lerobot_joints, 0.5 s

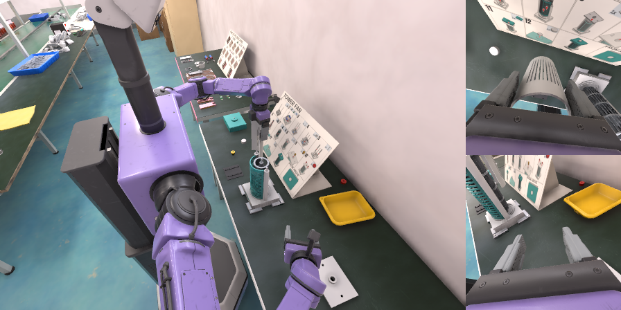R joints 58 100 83 127 160 26 -118, 390 -255 111, 47 75 -46, 85 -53 0, 68. L joints 65 53 118 116 34 130 15, 445 196 186, -1 0 -100, 6 -100 0, 83. Torso joints 726. Base. Camera 113 -530 812, 19 70 -69, 94 -33 -7
{"right_j1.pos": 57.9, "right_j2.pos": 100.4, "right_j3.pos": 83.3, "right_j4.pos": 127.2, "right_j5.pos": 160.2, "right_j6.pos": 26.2, "right_j7.pos": -117.5, "right_grip.pos": 72, "left_j1.pos": 65.1, "left_j2.pos": 52.8, "left_j3.pos": 118.1, "left_j4.pos": 116.5, "left_j5.pos": 33.6, "left_j6.pos": 130.2, "left_j7.pos": 15.5, "left_grip.pos": 89, "t1.pos": 726.3, "forward.pos": 0.0, "left.pos": 0.0, "turn_left.pos": 0.0}

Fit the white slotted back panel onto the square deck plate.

{"right_j1.pos": 57.9, "right_j2.pos": 100.5, "right_j3.pos": 83.3, "right_j4.pos": 127.2, "right_j5.pos": 160.3, "right_j6.pos": 26.2, "right_j7.pos": -117.6, "right_grip.pos": 72, "left_j1.pos": 76.7, "left_j2.pos": 30.8, "left_j3.pos": 112.8, "left_j4.pos": 99.5, "left_j5.pos": 29.5, "left_j6.pos": 136.9, "left_j7.pos": 14.1, "left_grip.pos": 84, "t1.pos": 726.3, "forward.pos": 0.0, "left.pos": 0.0, "turn_left.pos": 0.0}
